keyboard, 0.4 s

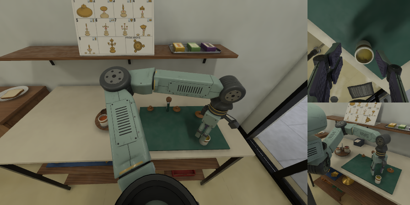R 241 451 286, -1 100 0, 71 1 71, 59. Base. Camera 554, 0 68 73, 100 0 0

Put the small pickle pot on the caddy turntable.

> d16 f12 s3
